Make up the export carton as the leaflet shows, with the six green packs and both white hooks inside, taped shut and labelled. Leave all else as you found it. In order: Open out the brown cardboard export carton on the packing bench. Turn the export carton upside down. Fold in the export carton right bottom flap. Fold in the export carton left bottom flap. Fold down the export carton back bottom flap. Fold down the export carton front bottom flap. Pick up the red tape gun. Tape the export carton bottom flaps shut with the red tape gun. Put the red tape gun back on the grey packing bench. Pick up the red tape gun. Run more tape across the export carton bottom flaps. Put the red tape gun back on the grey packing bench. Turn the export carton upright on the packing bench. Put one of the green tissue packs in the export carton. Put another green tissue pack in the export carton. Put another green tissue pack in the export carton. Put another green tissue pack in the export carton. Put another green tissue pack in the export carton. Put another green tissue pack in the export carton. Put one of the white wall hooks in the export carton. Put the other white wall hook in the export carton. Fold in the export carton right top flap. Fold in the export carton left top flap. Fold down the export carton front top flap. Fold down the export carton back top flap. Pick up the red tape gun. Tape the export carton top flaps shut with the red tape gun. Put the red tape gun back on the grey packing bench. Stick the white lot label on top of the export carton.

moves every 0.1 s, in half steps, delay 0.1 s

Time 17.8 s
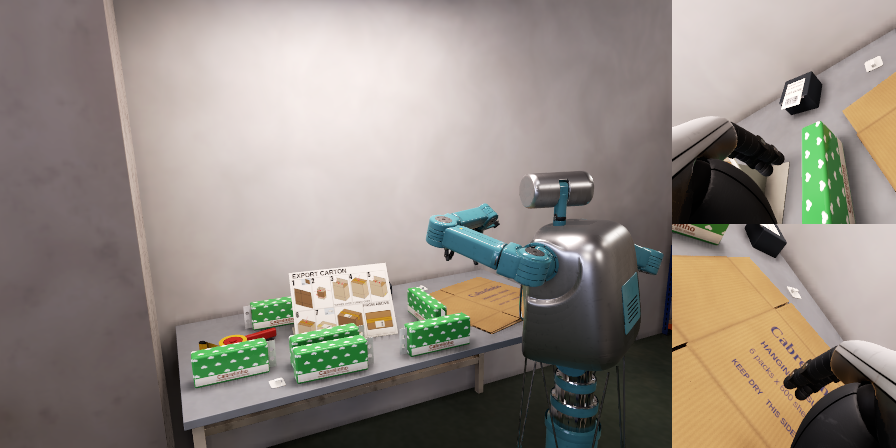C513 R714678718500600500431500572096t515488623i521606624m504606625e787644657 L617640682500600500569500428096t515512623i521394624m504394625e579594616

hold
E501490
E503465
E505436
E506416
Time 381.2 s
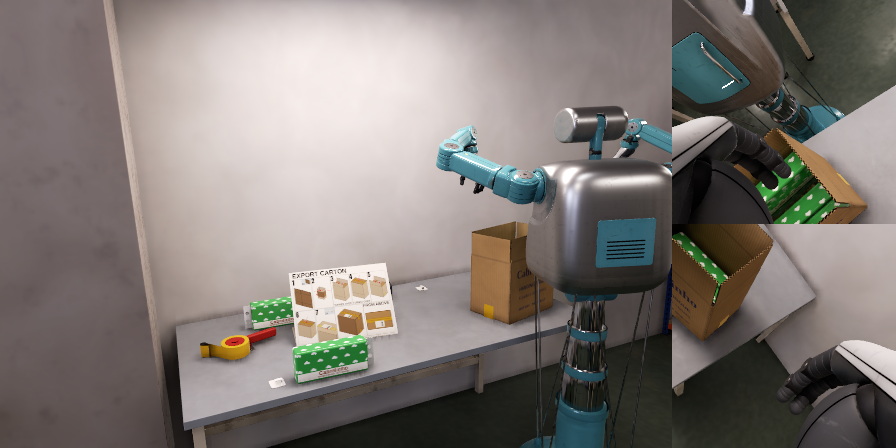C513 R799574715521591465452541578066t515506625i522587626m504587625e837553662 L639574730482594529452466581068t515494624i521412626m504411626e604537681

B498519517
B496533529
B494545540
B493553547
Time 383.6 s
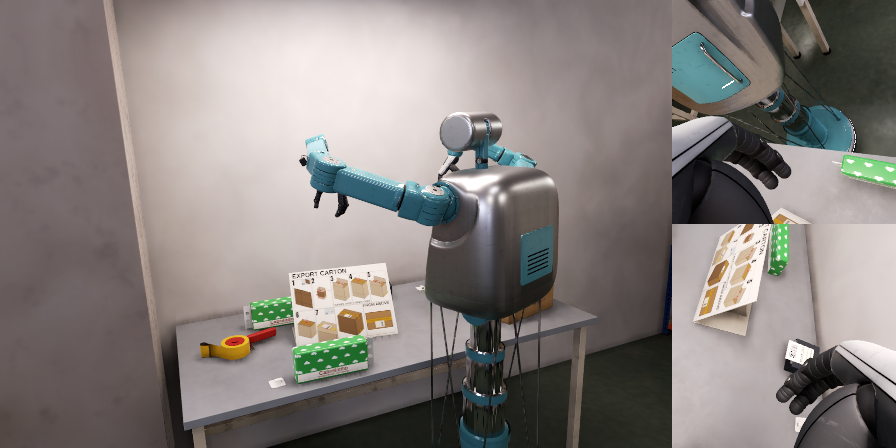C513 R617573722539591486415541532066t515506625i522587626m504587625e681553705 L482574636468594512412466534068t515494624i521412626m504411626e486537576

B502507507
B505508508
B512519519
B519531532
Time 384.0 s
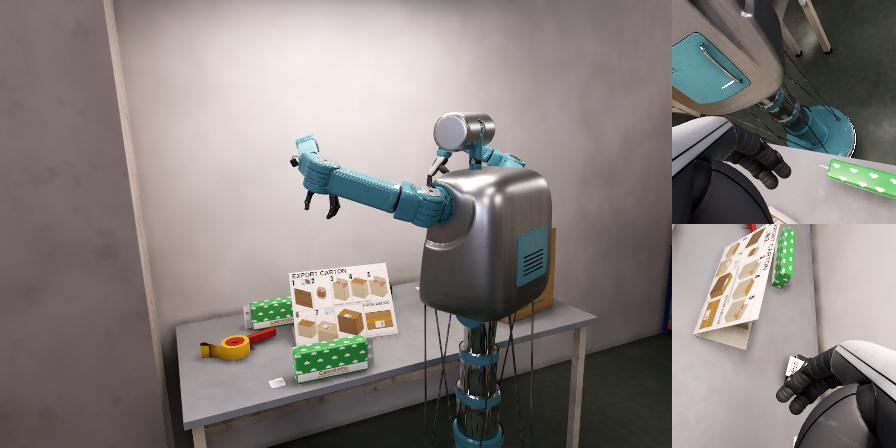C513 R609574721539591487413541528066t515506625i522587626m504587625e671553705 L477573629467594511411466530068t515494624i521412626m504411626e481537569

B525541542
B529548549
B531552552
B530552552
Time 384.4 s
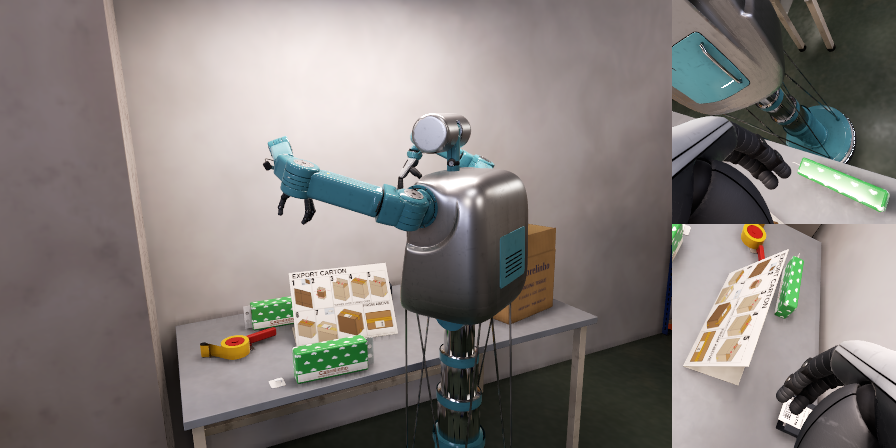C513 R572574717540591492410541517066t515506625i522587626m504587625e637553709 L452574610466594507408466519068t515494624i521412626m504411626e465537551

B529549550
B526544545
B521536537
B516526527
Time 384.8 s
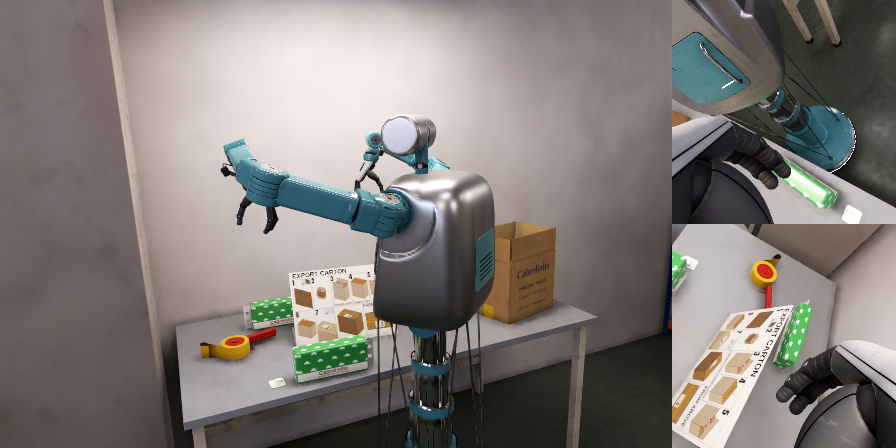C513 R527574706541591499409541503066t515506625i522587626m504587625e593553708 L426574581466594502406466505068t515494624i521412626m504411626e448537525

B509515516
B504506507
B508505509
B518512520
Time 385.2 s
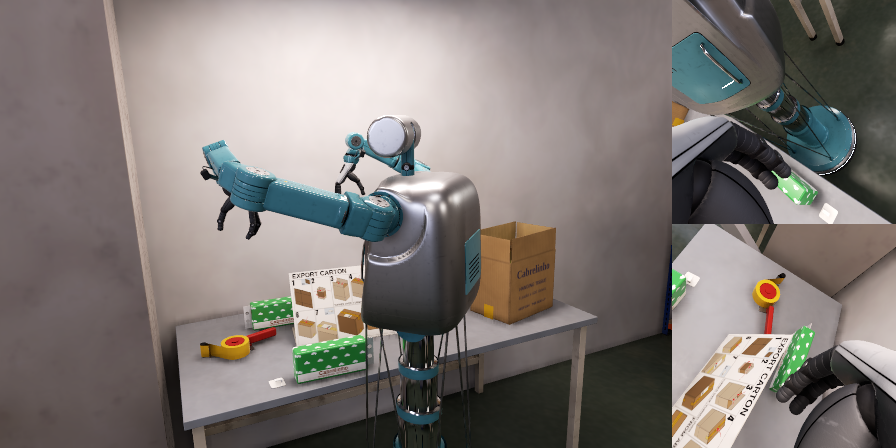C513 R512574699541591501409541498066t515506625i522587626m504587625e577553706 L418574569466594500406466499068t515494624i521412626m504411626e443537515

B529522533
B538530543
B544534550
B547536553
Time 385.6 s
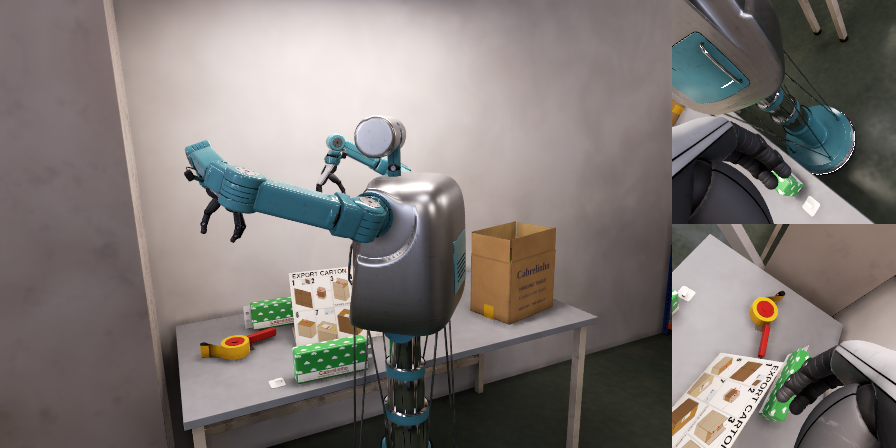C513 R487574694540591505409541490066t515506625i522587626m504587625e551553706 L405573556466594496407466491068t515494624i521412626m504411626e435537503

B547537554
B545536552
B541532547
B534526539
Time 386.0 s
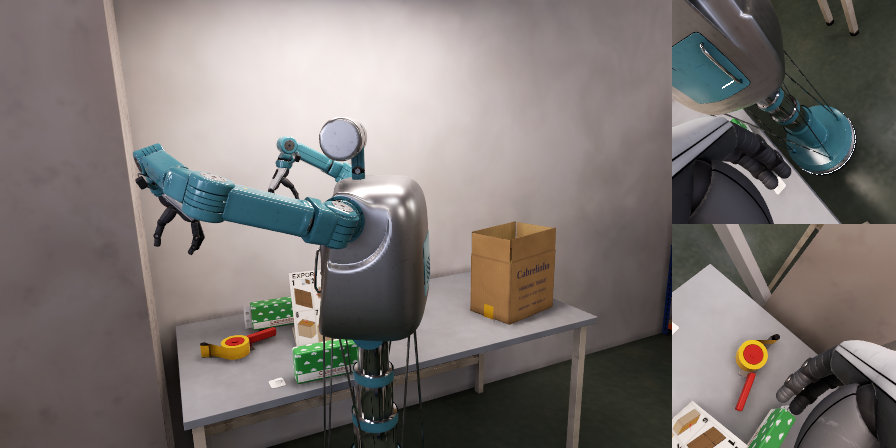C513 R441574678539591511412541475066t515506625i522587626m504587626e503553700 L384574528467594491409466475068t515494624i521412626m504411626e422537481

B525519528
B515511517
hold
hold
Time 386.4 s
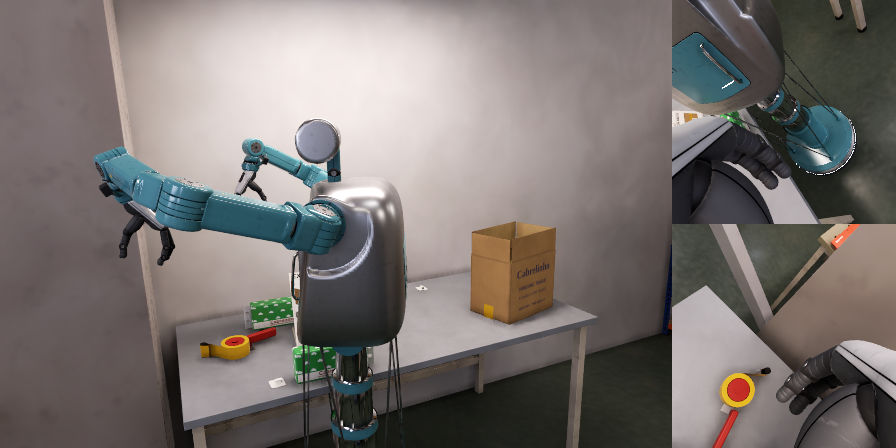C513 R417574665538591515415541467066t515506625i522587626m504587626e477553693 L374574510468594488412466467068t515494624i521412626m504411626e416537467

hold
hold
hold
hold
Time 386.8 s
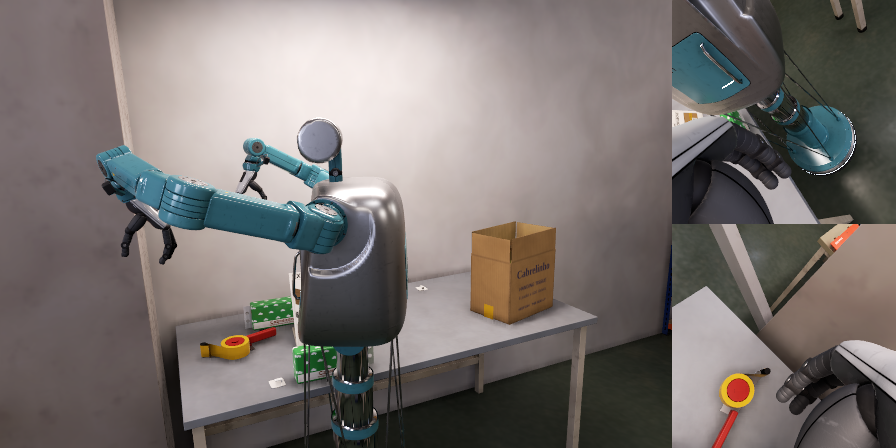C513 R418574666538591515415541467066t515506625i522587626m504587626e477553693 L375573511468594488412466467068t515494624i521412626m504411626e417537468

hold
hold
R500508506500506500500t500495500i500505500m500505500
R501520514500512500500t500491500i500509500m500509500
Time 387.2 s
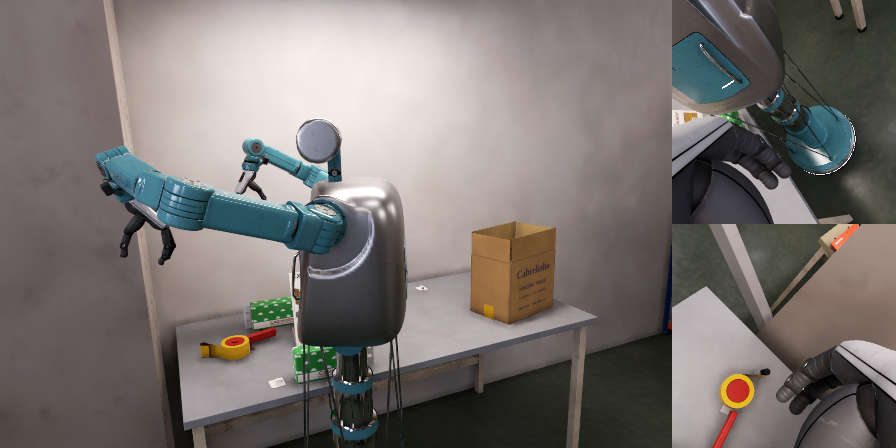C513 R418574665538591515415541467066t515506625i522587626m504587626e477553693 L375573511468594488412466467068t515494624i521412626m504411626e417537468

R504538526500520500500
R506550538500528502500
R507558544500532502500
R507562546502534502500
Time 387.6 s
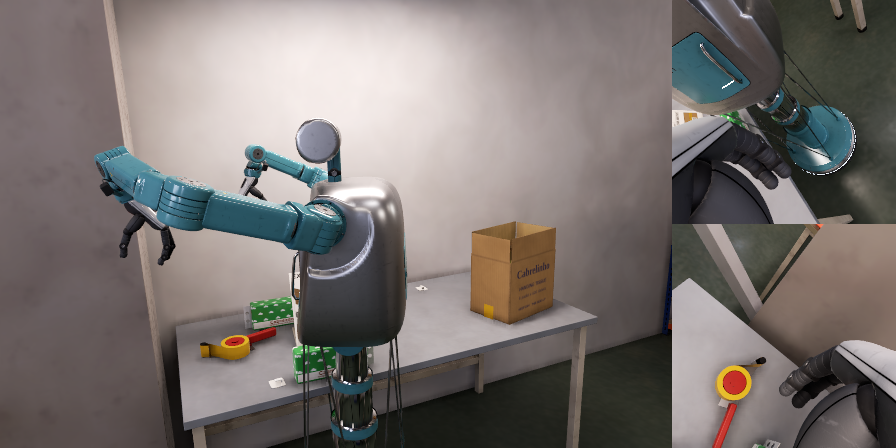C513 R419581670539591509411541479084t515497625i522596626m504596626e482556695 L374574511468594488412466467068t515494624i521412626m504411626e417537467

R507564546502536502500
R507564546502536502500
R507564546500536502500
R507564546500536502500
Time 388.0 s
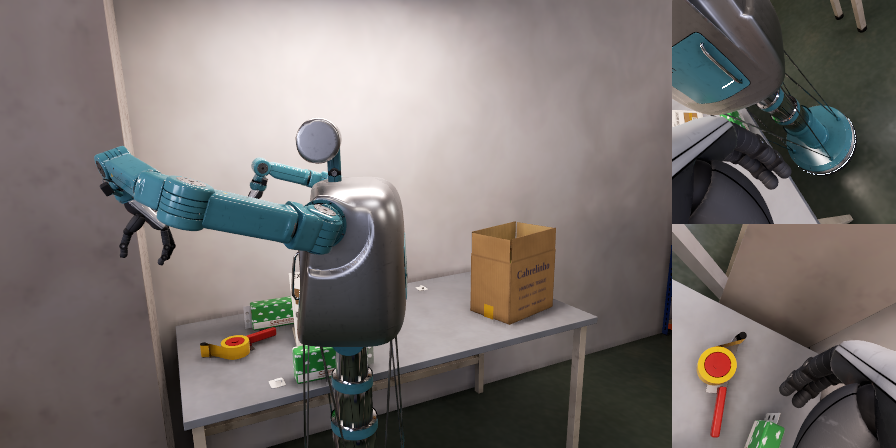C513 R420595680540592500408540504084t515497625i522596626m504596625e490560697 L374574511468594488412466467068t515494624i521412626m504411626e417537467

R507562546502534502500
R507562546502534502500
R509564546502536502500
R509564546502536504500
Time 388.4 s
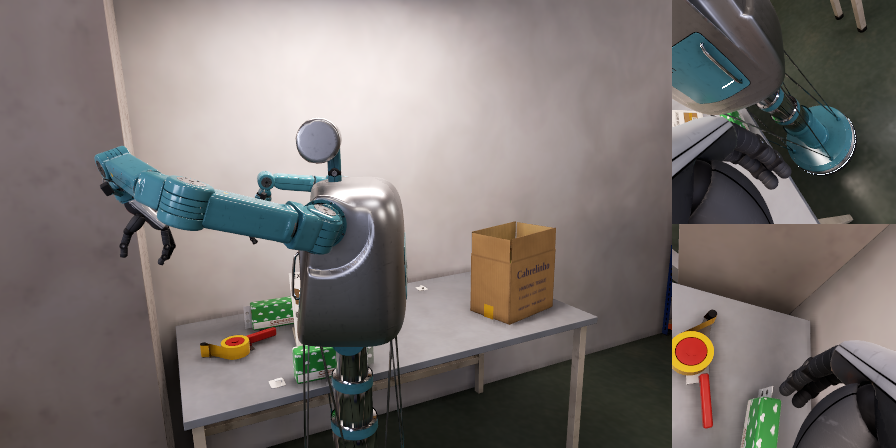C513 R421608689538592490412539528084t515497625i522596626m504596625e496562697 L374574511468594488412466467068t515494624i521412626m504411626e417537467

R509564546500536504500
R507564544500536502500
R509564544502536502500
R507562546502536502500
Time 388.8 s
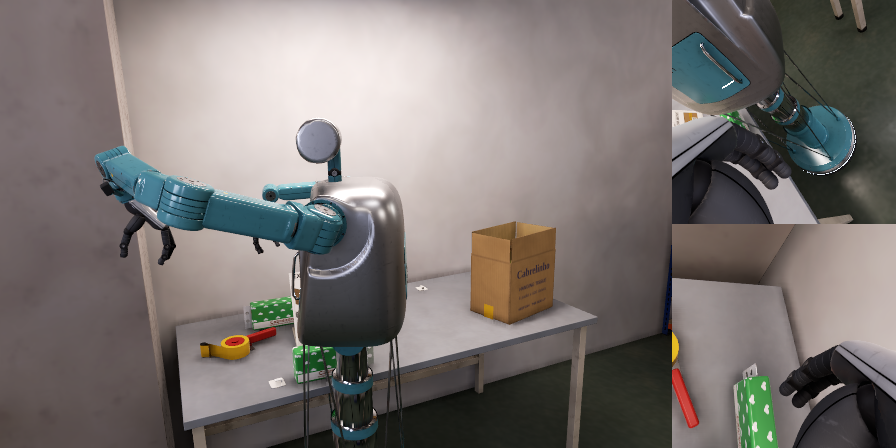C513 R423622698532593480423538551084t515497625i522596626m504596625e499564697 L374574511468594488412466467068t515494624i521412626m504411626e417537467

R509562546502536502500
R509564544502534502500
R509564544502534502500
R509564544500536502500
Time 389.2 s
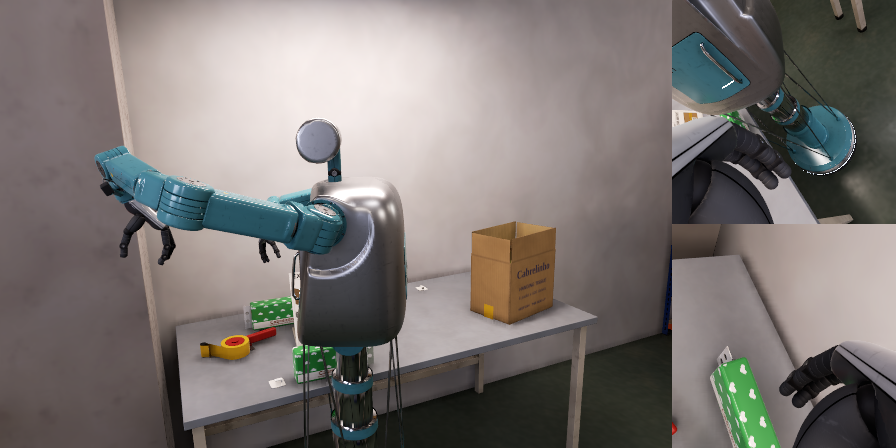C513 R424636708525593474438536570084t515497625i522596626m504596625e499566697 L374574511468594488412466467068t515494624i521412626m504411626e417537467

R507564546502536502500
R509564544502536502500e480512497
R509560542502534502500
R506552538502530504500
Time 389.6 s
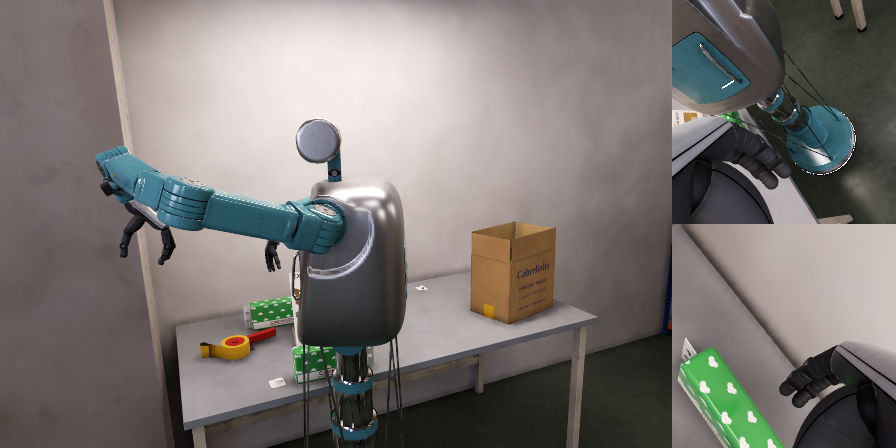C513 R426650717517593468459536584084t515497625i522596626m504596625e495570697 L374573511468594488412466467068t515494624i521412626m504411626e417537467

R506542528502522502500
R503526518502514500500
R503512510502508500500
hold
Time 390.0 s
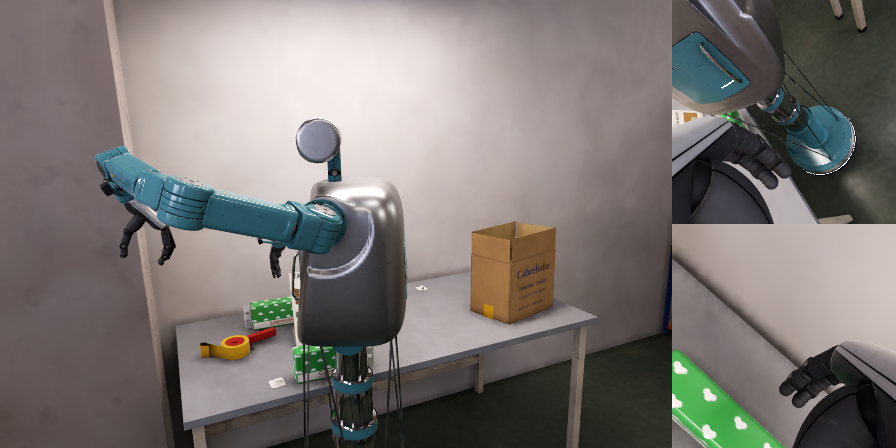C513 R426659724510594467474535590084t515497625i522596626m504596625e491573696 L374574511468594488412466467068t515494624i521412626m504411626e417537467

hold
hold
R500514500
R500530498
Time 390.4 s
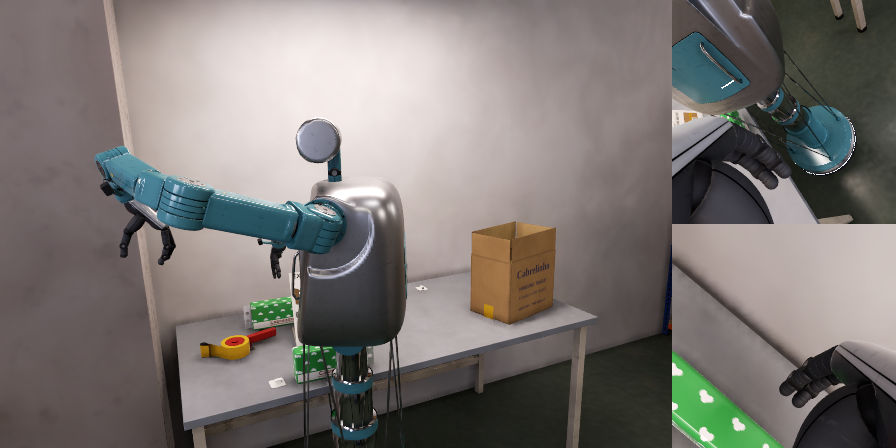C513 R427660724509594467475534591084t515497625i522596626m504596625e491573696 L374574511468594488412466467068t515494624i521412626m504411626e417537467

R500552498
R502568500
R502578498
R502580498
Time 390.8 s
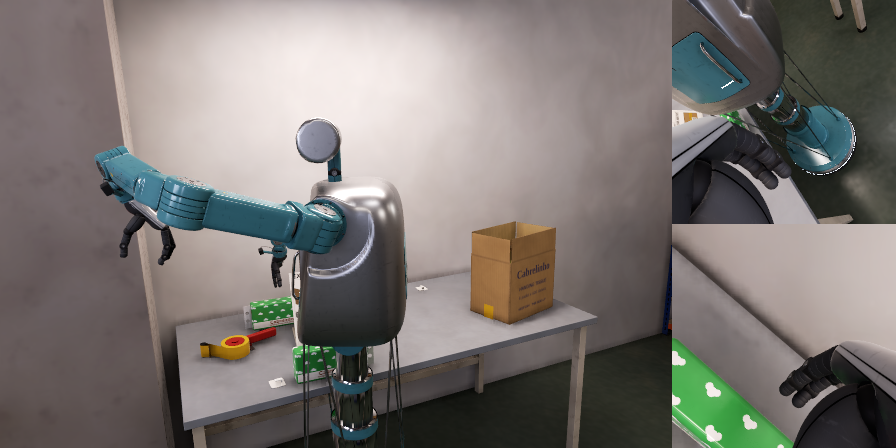C513 R427672724509594467475534591084t515497625i522596626m504596625e487578694 L374574511468594488412466467068t515494624i521412626m504411626e417537467

R502572498
R500562500
R500554500
R500546500
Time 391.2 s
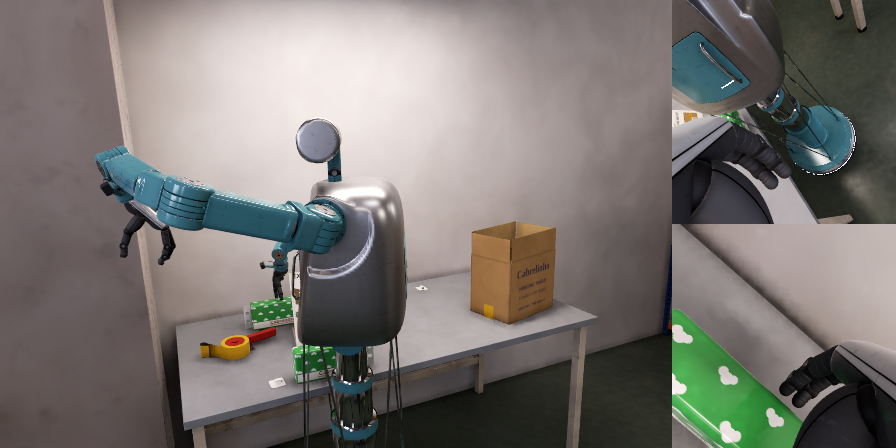C513 R427687723509594467475534591084t515497625i522596626m504596625e481588690 L374574511468594488412466467068t515494624i521412626m504411626e417537467

R500532500
R500520500
hold
R500504500
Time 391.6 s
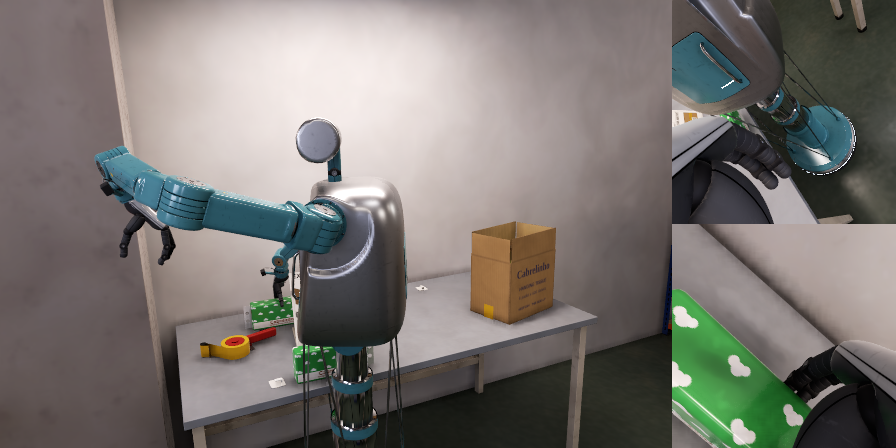C513 R427693723509594467475534591084t515497625i522596626m504596625e477594686 L374574511468594488412466467068t515494624i521412626m504411626e417537467

R500502500
hold
Rt500502500i500498500m500498500
Rt500507500i500492500m500492500
Rt500511500i500489500m500488500
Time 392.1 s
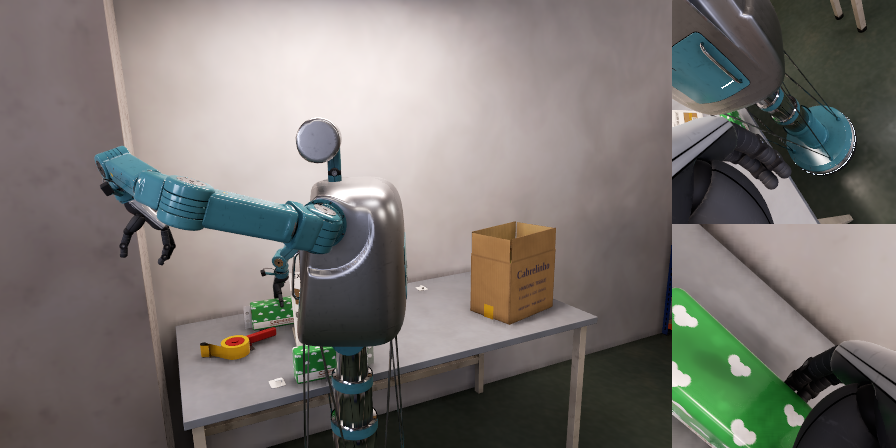C513 R427693723509594467475534591083t515497625i522596626m504596625e477594686 L374574511468594488412466467068t515494624i521412626m504411626e417537467

Rt500510500i500489500m500488500
Rt500510500i500489500m500488500
Rt500500499i500489500m500501500
Rt500508500i499496500m500498499
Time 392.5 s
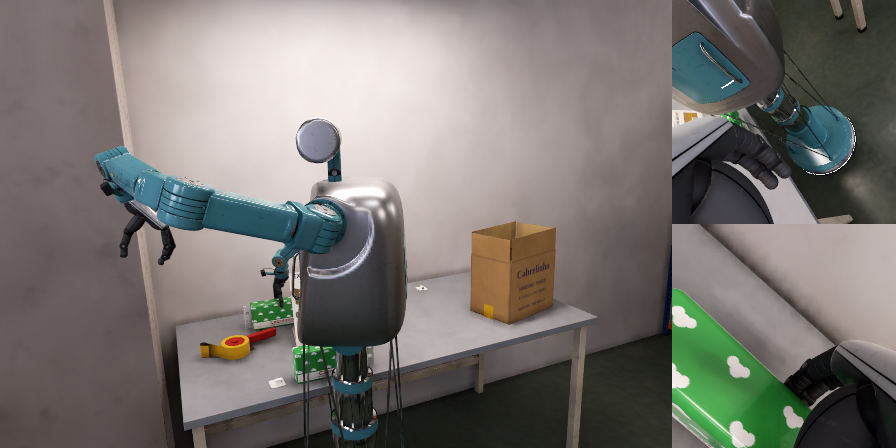C513 R427693723509594467475534591061t515507625i522583626m504583626e477594686 L374574511468594488412466467068t515494624i521412626m504411626e417537467

Rt501521499i499491499m500495499
Rt502531496i499485498m500490498
Rt502527496i499483497
R500500500498500500500t502528495i499479496m500486497
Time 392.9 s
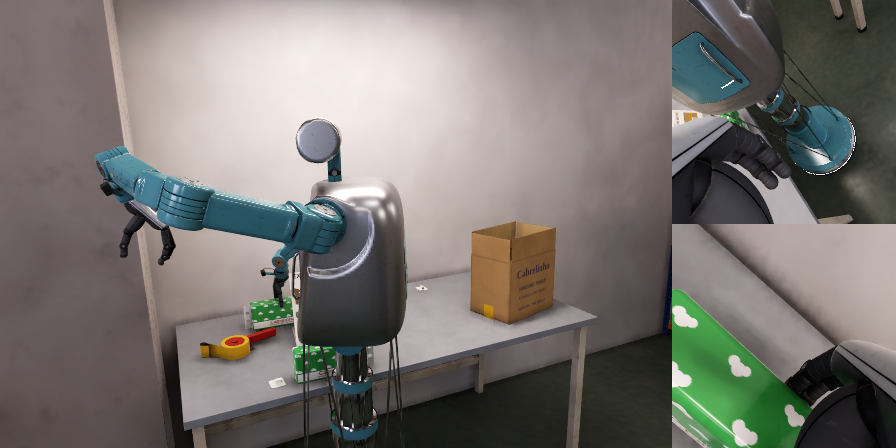C513 R427693723509594468475534591057t515511624i521583626m504583625e477594686 L374574511468594488412466467068t515494624i521412626m504411626e417537467

Rt502527495
hold
hold
hold
R502502498
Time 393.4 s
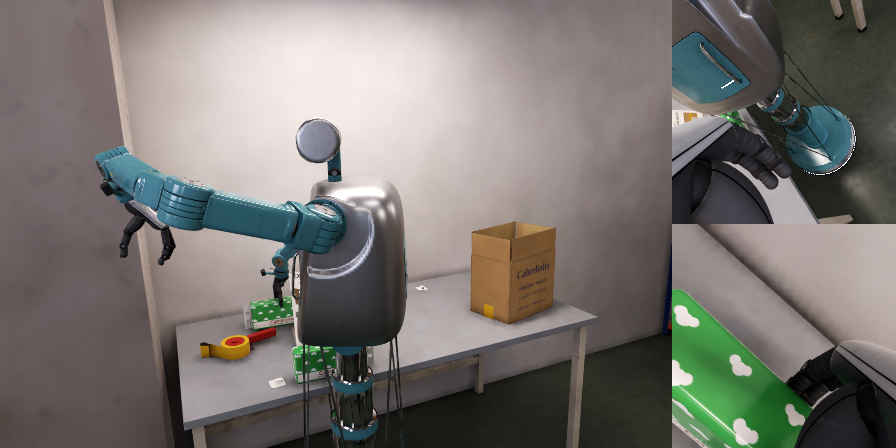C513 R427693724509594467475534591055t515512624i521582625m503583625e477594686 L374574511468594488412466467068t515494624i521412626m504411626e417537467

hold
hold
R502492498
R502480498e509476515
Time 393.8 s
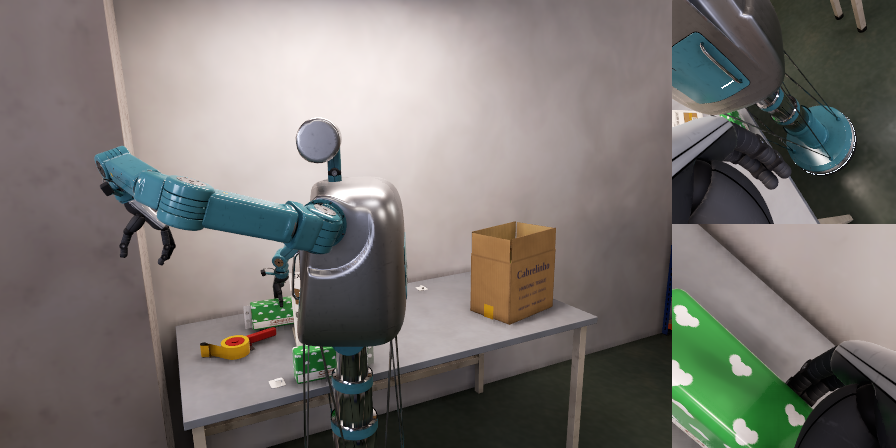C513 R427693723509594467475534591055t515512624i521582625m503582625e477594686 L374574511468594488412466467068t515494624i521412626m504411626e417537467

R502456500e518458525
R500432502
R500408502
R500396500
